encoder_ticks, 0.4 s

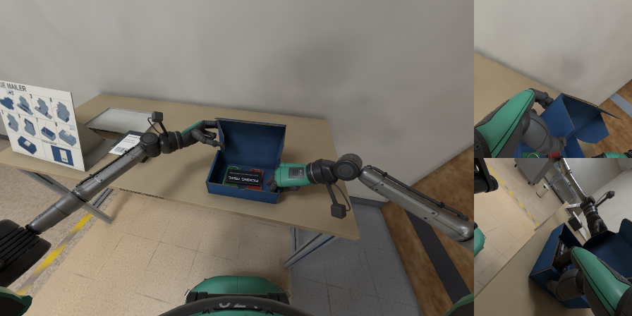R joints 23 60 -36 121 79 -51 -48, 407 -134 850, 23 8 -97, 15 98 12, 3, tips 14 38 124, 23 56 125, 6 57 124, -10 43 56, -22 41 51. L joints 39 44 -43 91 125 -32 7, 545 53 965, -15 -96 -22, -99 16 -3, 55, tips 15 -9 124, 24 -79 125, 6 -79 125, -10 -40 66, -21 -39 59. Torso joints 263. Base. Head 0 42. Camera 127 1 1315, 67 1 -74, 1 -100 0
2308,2734,1640,3425,2945,1469,1503,3,14,38,124,23,56,125,6,57,124,-10,43,56,-22,41,51,2489,2547,1553,3088,3466,1686,2127,55,15,-9,124,24,-79,125,6,-79,125,-10,-40,66,-21,-39,59,263,0,0,2048,2053,2524

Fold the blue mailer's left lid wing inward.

2317,2727,1637,3416,2948,1459,1499,0,16,55,118,21,45,121,6,49,121,-10,42,56,-21,41,51,2482,2554,1557,3098,3468,1688,2127,63,14,-7,124,24,-87,125,6,-87,125,-10,-40,66,-21,-39,59,263,0,0,2048,2052,2523
